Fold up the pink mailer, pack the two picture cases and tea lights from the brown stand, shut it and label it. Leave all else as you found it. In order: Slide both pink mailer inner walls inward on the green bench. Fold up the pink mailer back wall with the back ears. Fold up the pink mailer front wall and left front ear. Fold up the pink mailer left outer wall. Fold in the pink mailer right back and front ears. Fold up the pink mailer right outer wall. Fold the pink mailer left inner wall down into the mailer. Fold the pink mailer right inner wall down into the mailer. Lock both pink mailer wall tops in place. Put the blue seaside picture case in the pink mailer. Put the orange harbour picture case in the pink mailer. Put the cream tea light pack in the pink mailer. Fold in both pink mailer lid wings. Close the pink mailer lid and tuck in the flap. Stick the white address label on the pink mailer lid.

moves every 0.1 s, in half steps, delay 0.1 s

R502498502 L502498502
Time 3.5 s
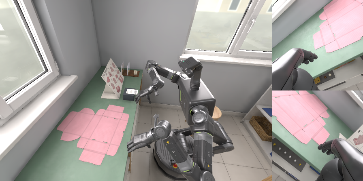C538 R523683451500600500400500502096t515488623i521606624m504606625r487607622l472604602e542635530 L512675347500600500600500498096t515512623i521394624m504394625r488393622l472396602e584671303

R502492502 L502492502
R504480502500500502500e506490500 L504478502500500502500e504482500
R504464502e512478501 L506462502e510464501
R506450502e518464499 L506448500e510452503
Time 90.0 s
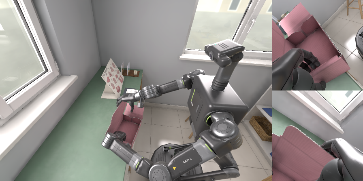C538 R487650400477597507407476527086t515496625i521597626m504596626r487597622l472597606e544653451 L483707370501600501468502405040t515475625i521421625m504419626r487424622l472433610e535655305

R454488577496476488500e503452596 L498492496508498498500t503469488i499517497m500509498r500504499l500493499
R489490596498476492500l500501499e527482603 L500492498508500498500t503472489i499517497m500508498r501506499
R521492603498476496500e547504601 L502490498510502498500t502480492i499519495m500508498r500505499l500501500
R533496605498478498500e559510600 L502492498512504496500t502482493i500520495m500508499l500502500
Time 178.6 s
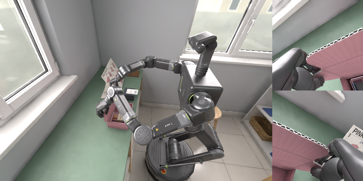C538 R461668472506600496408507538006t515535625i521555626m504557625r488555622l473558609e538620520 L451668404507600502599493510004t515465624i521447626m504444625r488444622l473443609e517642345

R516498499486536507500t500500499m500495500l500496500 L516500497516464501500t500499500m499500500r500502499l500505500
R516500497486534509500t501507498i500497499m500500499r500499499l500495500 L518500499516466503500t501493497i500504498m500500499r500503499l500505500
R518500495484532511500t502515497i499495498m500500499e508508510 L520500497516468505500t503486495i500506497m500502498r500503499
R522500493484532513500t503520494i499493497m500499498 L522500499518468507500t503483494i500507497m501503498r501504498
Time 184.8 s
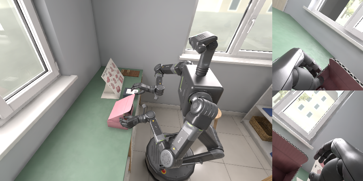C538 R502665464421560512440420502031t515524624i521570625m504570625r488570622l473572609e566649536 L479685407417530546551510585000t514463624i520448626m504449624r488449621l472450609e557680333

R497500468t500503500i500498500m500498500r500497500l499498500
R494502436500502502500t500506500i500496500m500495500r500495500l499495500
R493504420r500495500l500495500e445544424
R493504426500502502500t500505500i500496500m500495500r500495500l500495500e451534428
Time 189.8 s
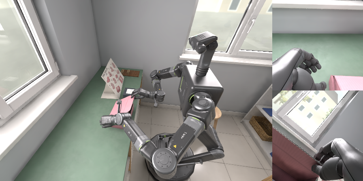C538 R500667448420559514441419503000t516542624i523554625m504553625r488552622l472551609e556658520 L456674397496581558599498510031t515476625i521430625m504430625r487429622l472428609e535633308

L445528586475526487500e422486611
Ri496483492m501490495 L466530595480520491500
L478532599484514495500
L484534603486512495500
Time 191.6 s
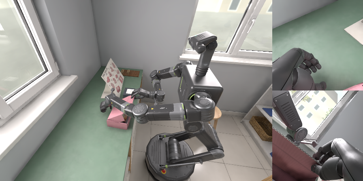C538 R500667448420559514441419503000t517541624i526553625m504552625r488551622l472551609e555658520 L445703451522593531597483483031t515476625i521430625m504430625r487429622l472428609e515638378

hold
Ri499484493r501494497
hold
hold
L516504499500502500500
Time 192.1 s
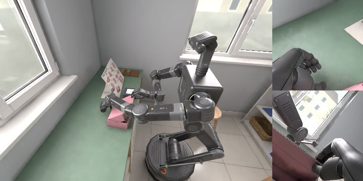C538 R500667448420559514441419503000t516542624i519554625m504553625r488552622l472551609e555658520 L445703450522593531597483483031t515476625i521430625m504430625r487429622l472428609e514638378

R500500500500500504500 L530508501500506500500
R500502498503502516500 L526506499
R502504498503504528500
R500506498505502534500
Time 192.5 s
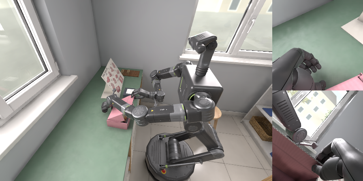C538 R500667448418555514445417502000t515542624i519554625m504553625r488552622l472551609e556658520 L449704450522593530597483481027t515472624i521430625m504430625r487429622l472428609e514638374

R498506498505502534500t501531483i501485493r500494497e520528489 Lt499506500
R498508498505502536500 Lt499507500
R498510498505502536500e519530485 Lt499509500
R494510498505502536500t501530485i498482492m501488494r502492496e517528483 Lt499510501
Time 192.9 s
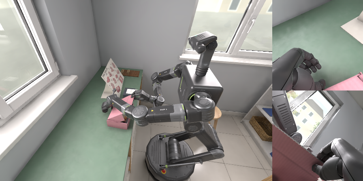C538 R500667448407533517467406499000t515543624i521555625m504554625r487553622l472551609e559663518 L449704450523593530597482481026t515471624i521430625m504430625r487429622l472428609e514638374

R490512498507502536500e511522482 Lt499511501
R488514498507502536500 Lt499512501
R484516501507500536500e501518478 Lt499513501
R478520501507500534500t504530484i499482492m498489494r500494497e507524476 Lt499514501
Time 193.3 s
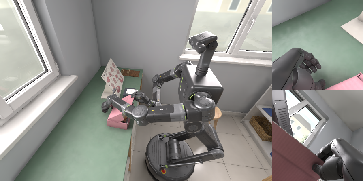C538 R499667448402507520492400494000t515544623i521556625m506555626r488555622l472551609e562668515 L449704450523593530597482481026t515471623i521430625m504430625r487429622l472428609e514638374

R472524503507500534500e509526470 Lt499515502
R470526503507500534500e507526464 Lt499516502
R472524503505500532500e503524462 Lt499517501
R482516501503500520500e501516472
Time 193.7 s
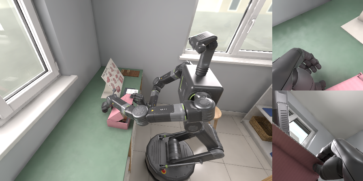C538 R496670448404480519518402489000t515545623i519557626m503556626r487556622l472551609e563672509 L449704450523593530597482481029t515474624i521430625m504430625r487429622l472428609e514638374

Rt505530484r501495498 Lt500514500
hold
hold
Rt502512494i500499499m502498499r501500500l500506500
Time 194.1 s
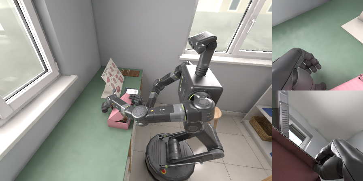C538 R494672449406471519527405487000t515544624i519557625m503556626r487555622l472551609e564674506 L449704450523593530597482481033t514478624i521430625m504430625r487429622l472428609e514639374

Rt499485501i499506500m502497498r502501499
Rt496475503i498512502m502495498 Lt501510500
Rt494466503i497514502m501492497r502499498 Lt501508501
Rt494470501i497514502m501490497r500498499
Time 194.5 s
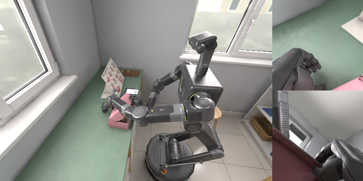C538 R494672449406471519527404488012t513533625i518563626m505557626r488556621l472556609e564674506 L449704450523593530597483481035t514480624i521430625m504430625r487429622l472428609e514639374

Rt496478499i498514501m500490497r499498500 Lt502506501
Rt498484498i499515500m499490497r499499501 Lt502505500
Rt499489498i499515499r499500501 Lt502504500
Ri499515498m499493497 Lt502503500
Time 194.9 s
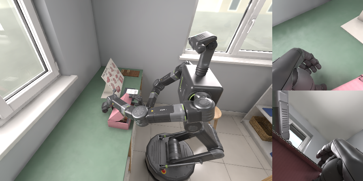C538 R494672449406471519527404488052t507500625i515581628m504553625r488554621l472557609e564674506 L449704450523593530597483481035t514480625i521430625m504430625r487429622l472428609e514639374

Ri499511498m500496497 Lt502503500
Ri499508499m501499498 Lt502502500
Rm502501498
R500500500i500503499m502502499 Lt502502500
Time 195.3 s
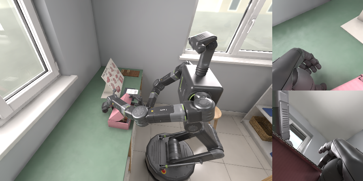C538 R494672449406471519527404488066t507494624i514597626m503553625r487554621l472557609e564674506 L449704450523593530597483481034t515479625i521430625m504430625r487429622l472428609e514639374

Ri500504499m502501500 Lt502501500
R502500498496498492500i500504499m502499501
R506498496489496480500i500502500m501496501
R508498494485496471500i499500500m499493500 Lt501501500
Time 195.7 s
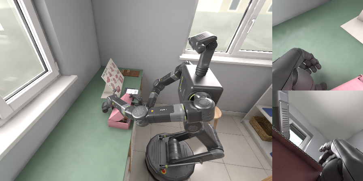C538 R494672449405473519525404489072t507494624i515603625m505557625r487555622l472557609e564675506 L449704450523593530597483481033t516478624i521430625m504430625r487429622l472428609e514639374

R508500492485496467500i499500500m498493500 Lt501500500
R506502492487498462500m499490497r501498499
R504502490491500462500m500488494r500499500
R502502488493500462500m500489494r500501500
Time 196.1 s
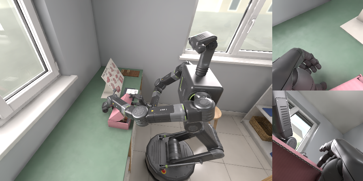C538 R495673448402498518502400499071t507494624i514603625m503557628r488554621l472557609e568675510 L449704451523593530597483481032t516477624i521430625m504430625r487429622l472428609e514639374

R502504488493498462500r500501500e504498508 Lt500501500
R498506490493498462500
R494508490493498462500
R494512488492500460500m501497499
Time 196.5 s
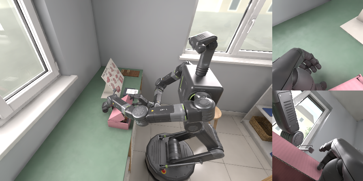C538 R496674446405525518476403505068t507494624i514603625m503549623r488555621l472557609e570675512 L449704451523593530597483481031t516476624i521430625m504430625r487429622l472428609e514639374

R494512488492500460500 Lt499501500
R494512490493498462500e492498496
R496512492493498462500e490496496
R496512492493500462500e490498492
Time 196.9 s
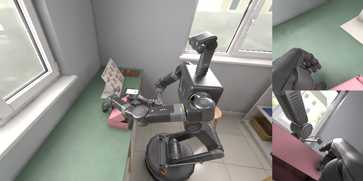C538 R495678444415551516450414509066t507494624i514603625m504545622r488555621l472557609e570676511 L449704451523593530597482481031t516476624i521430625m504430625r487429622l472428609e514639374

R496514492493500462500r499501502e490500488 Lt499501501
R500518492495500472500r499502503e494500492
R504526494i500498501r498504503
R506532496500498500500i501496501r498508503 Lt499502500
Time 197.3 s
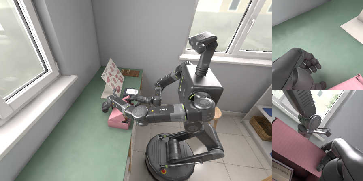C538 R496682443430570513431429513067t507494624i514605624m504546622r488552621l472557609e568675509 L449704451523593530597483481030t515475625i521430625m504430625r487429622l472428609e514639374

R508534496502498506500i501494502r498511503 Lt500503500
R510532498502500506500i501494502r500510502
R510532498500500502500i501494502r501510502 Lt500504500
R510526498498498492500i501494502r502510502
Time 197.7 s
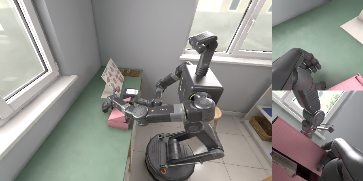C538 R497688442429569514432427513067t507494624i514604624m504546622r487555622l472557609e571677509 L449704451523593530597482481030t515475625i521430625m504430625r487429622l472428609e514639374

R510518498495498478500i500493502
R506508498495500468500i499493502r500508502e490496498 Lt500505500
R504498496495500464500i498493502r499506502e480494497 Lt500506500
R504494498494498460500i497492502r497505502
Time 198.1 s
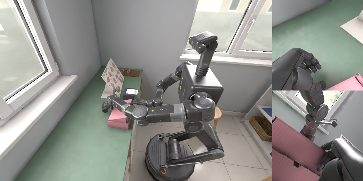C538 R500692442437577511425436515067t507494624i515606624m504546622r489556622l472557609e572678508 L449704450523593530597482481029t515474624i521430625m504430625r487429622l472428609e514639374

R504496500494498460500r497504502 Lt500507501
R502496500492500460500r496504503 Lt500507501
R504500498492500458500i502493502 Lt500507501
R506506500492498460500i504494502r499505502
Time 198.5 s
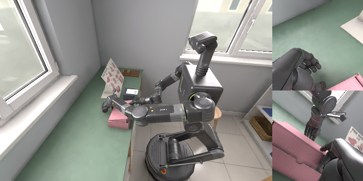C538 R502691441456589508412455516067t507494624i512605624m504546622r487555622l472557609e568677506 L449704450523593530597482481030t515475624i521430625m504430625r487429622l472428609e514639374

R506518500495498466500i506494502r502505500e486494495 Lt500507500
R504524498495498476500i506494503r502505499
R502528496498500488500i504494502r502503499 Lt501505500
R504524498i501494502r502500498 Lt501503500
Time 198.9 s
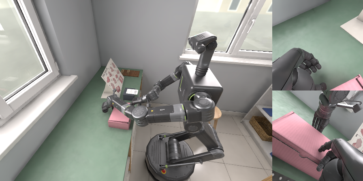C538 R504694441481598503404481518064t507494624i517599626m504546622r487557622l472557609e566676505 L449704451523593530597482481034t514479624i521430625m504430625r487429622l472428609e514639374

R504514498i497495501r501498499 Lt501502501
Ri494496500r500497501 Lt501501501
Ri493501499r500494500
Ri495508497r499493500 Lt501500500
